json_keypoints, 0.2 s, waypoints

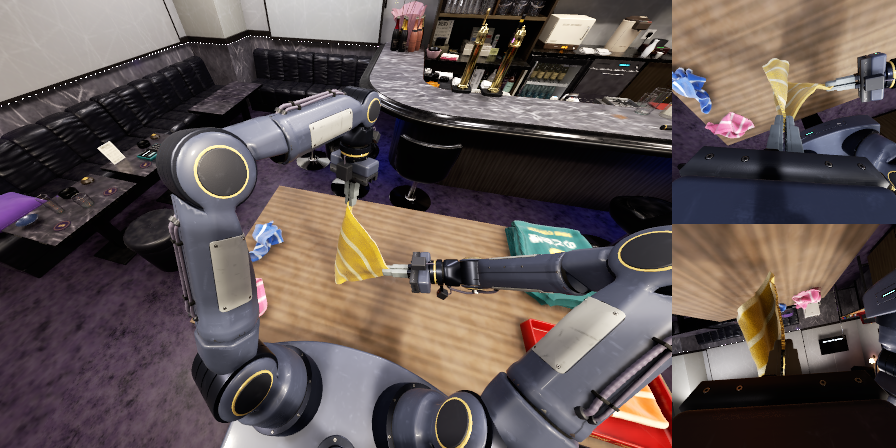R 403 -49 220, 3 92 -40, -99 8 12, 3. L 475 87 411, -17 -2 -98, -46 -88 10, 3. Base. Camera 48 18 823, 63 16 -76, 25 -97 0
{"right": {"points": [399.2, -158.8, 267.4, 414.0, -49.6, 218.5, 391.4, -47.7, 221.2]}, "left": {"points": [496.0, 89.2, 529.1, 469.9, 77.0, 412.0, 480.3, 97.1, 409.8]}, "base": [0.0, 0.0, 0.000]}

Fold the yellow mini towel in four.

{"right": {"points": [392.7, -165.0, 283.4, 408.1, -60.2, 226.1, 388.1, -57.7, 228.8]}, "left": {"points": [503.3, 95.9, 518.8, 475.3, 80.1, 402.6, 483.2, 103.3, 400.1]}}
